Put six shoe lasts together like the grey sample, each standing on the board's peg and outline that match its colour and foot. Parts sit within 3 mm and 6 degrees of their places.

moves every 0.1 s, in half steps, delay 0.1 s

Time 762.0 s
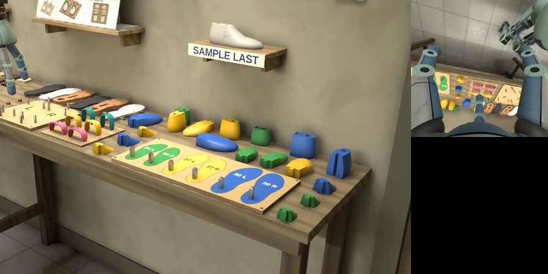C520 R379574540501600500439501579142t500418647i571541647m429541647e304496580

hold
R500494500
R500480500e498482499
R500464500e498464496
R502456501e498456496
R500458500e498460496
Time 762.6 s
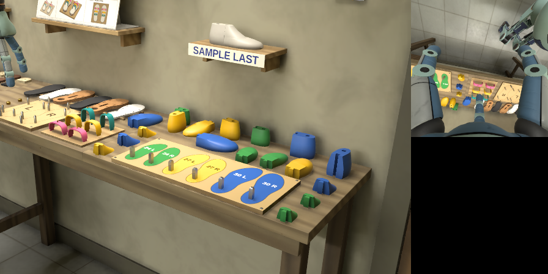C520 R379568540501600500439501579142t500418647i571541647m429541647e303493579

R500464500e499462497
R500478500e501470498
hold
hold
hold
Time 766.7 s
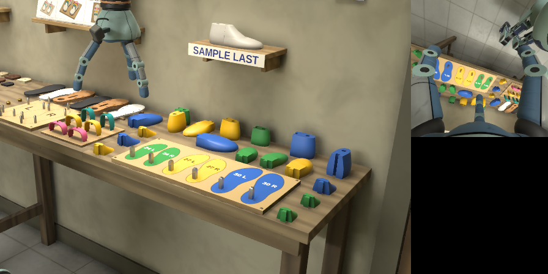C520 R459562497501600500427501569142t500418647i571541647m429541647e376484525

B508460509
B508461509
B507461509
B507462509
B507462509
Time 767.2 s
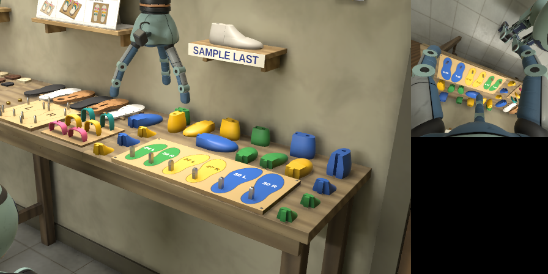C520 R479562489501600500425501566142t500418647i571541647m429541647e395484514

B507463509
B507463509
B507464509
B506466508
B506467508
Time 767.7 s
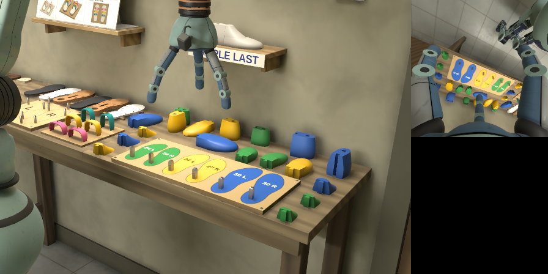C520 R497562482501600500423500563142t500418647i571541647m429541647e413484504

B506467508
B506468507
B506470507
B505471507
B505473507
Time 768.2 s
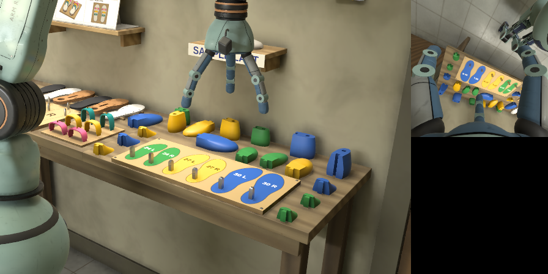C520 R513562477501600500421500561142t500418647i571541647m429541647e428484496

B505474506
B504476506
B504477505
B504479505
B504481504
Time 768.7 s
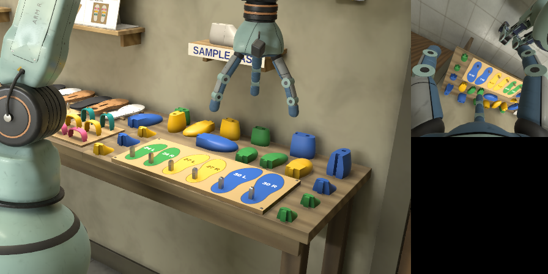C520 R526562473501600500420501559142t500418647i571541647m429541647e441484490

B503483504
B503484504
B502486504
B502488503
B502490502
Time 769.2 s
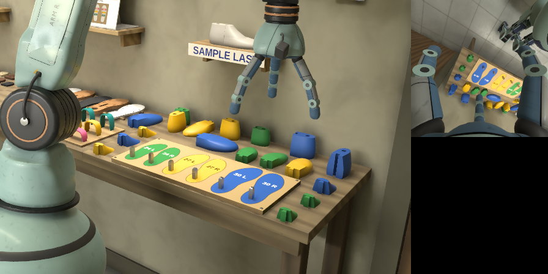C520 R534562470501600500419500558142t500418647i571541647m429541647e449484486

B502493501
B501494501
B500496501
hold
hold
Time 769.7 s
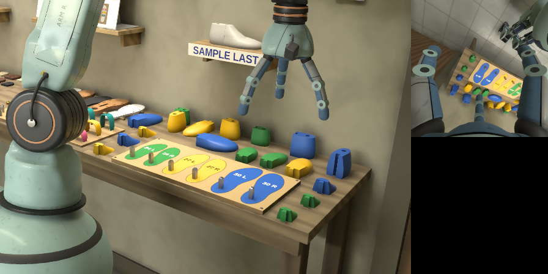C520 R537562469501600500418500558142t500418647i571541647m429541647e453484485

hold
hold
hold
R509508512500498500500t500507500i494497500m506497500
R519516527501494498500t500512500i490494500m510494500
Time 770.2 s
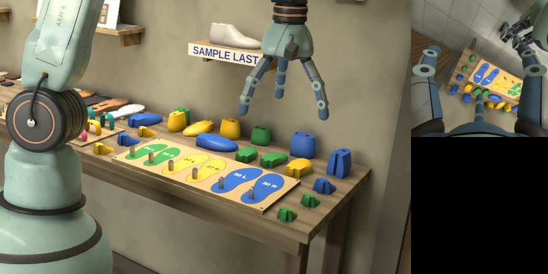C520 R537562470501600500418501558142t500418647i571541647m429541647e453484485

R534528548502490497500t500511500i490494500m510494500
R545536564501488494500t500509499i491495499m509495499
R553544576501486494500t500506500i491495500m509495500
R554546581501484494500t500505500i490495500m510495500
R556548582501484494500t500505500i490494500m510494500
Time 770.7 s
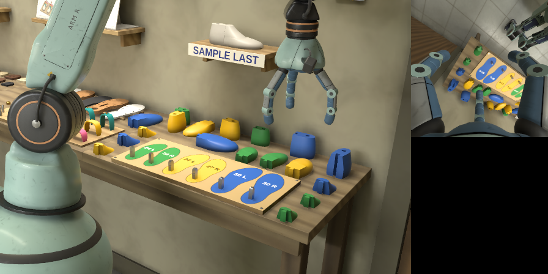C520 R549572486504600501413503548112t500434647i555532647m445532647e461487486

R556546582501484494500t500507500i490494500m510494500
R557546583502484492500t500508500i490494500m510494500
R557546581502484492500t500508500i491495500m509495500
R557548581502484492500t500508500i496498500m504498500
R557548581502484492500t500508500i497498500m503498500
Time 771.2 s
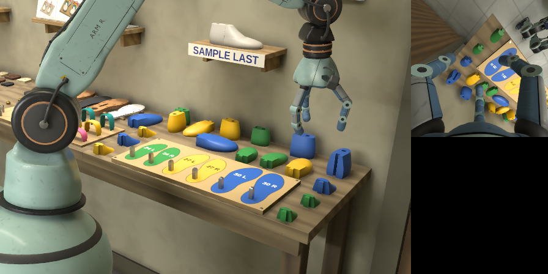C520 R564584508509600502406508534082t500445647i540523647m460523647e475496493

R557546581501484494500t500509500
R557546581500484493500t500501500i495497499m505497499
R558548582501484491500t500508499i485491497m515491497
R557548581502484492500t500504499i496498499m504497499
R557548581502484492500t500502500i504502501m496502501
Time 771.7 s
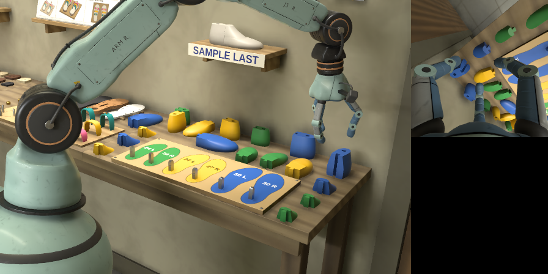C520 R580597531514599504403513520061t500456646i531518645m469518645e490510502

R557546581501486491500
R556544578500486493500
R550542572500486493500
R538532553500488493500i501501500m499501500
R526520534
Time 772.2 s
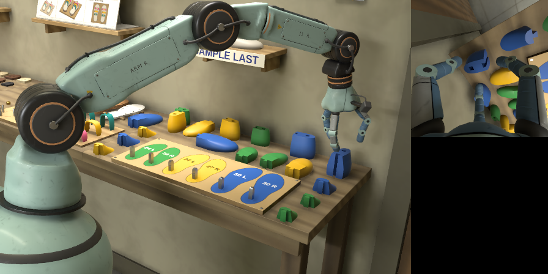C520 R594609551519598506402519506071t500456647i537521647m462521647e503534512

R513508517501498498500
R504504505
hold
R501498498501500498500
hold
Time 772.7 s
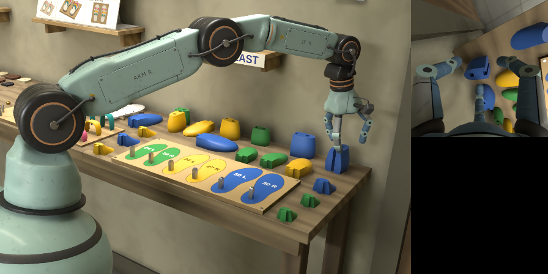C520 R597611555520598506402520505072t500456647i538522647m462522647e506542514

hold
R500502507499502495500i501500500m499501500
R500502516497504489500
R498500527495504481500
R497500533493506473500
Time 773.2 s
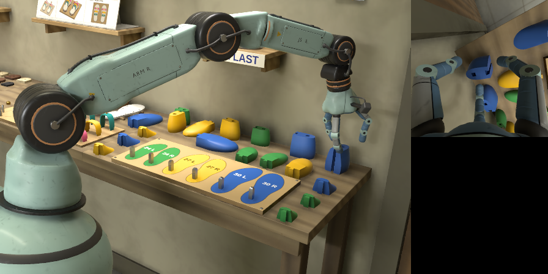C520 R597611557526596505404526506073t500456647i538522647m462522647e504540515

R497500528494506475500
R497500521498504485500
R500500512500502493500
hold
hold
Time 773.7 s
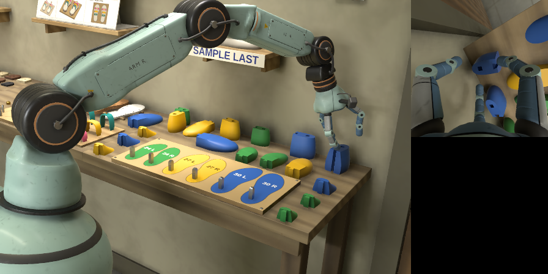C520 R597611562541591500409541509073t500456647i539522647m461523647e498534520

hold
R498510499
R498522499
R500534500
R500542500501500498500
R500540500
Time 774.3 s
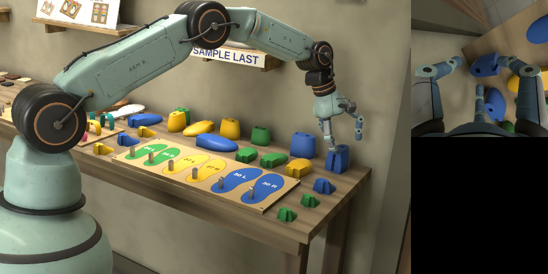C520 R597615562541591500409541509073t500456647i539522647m461523647e499535520

R500532500
R500530500
R498528499
R500522500
R500516500
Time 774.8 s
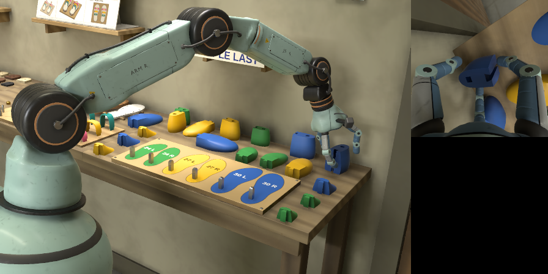C520 R597625562541591501409541509073t500456647i539522647m461523647e500538521

R500508500
hold
Rt500506500i495497500m505497500
Rt500512500i489494500m510494500
Rt500512500i489494500m510494500
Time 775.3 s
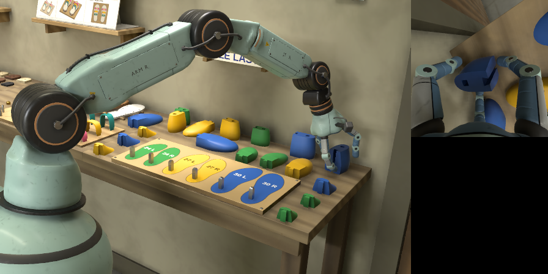C520 R597627562541591501409541509071t500457647i538521647m462522647e501539521

Ri493496500
Rt500503499i495497498m506497498
Rt500508497i487493495m513493495
R500502500t500514495i480489492m520489492
Rt500514495
Ri481491493m518489493
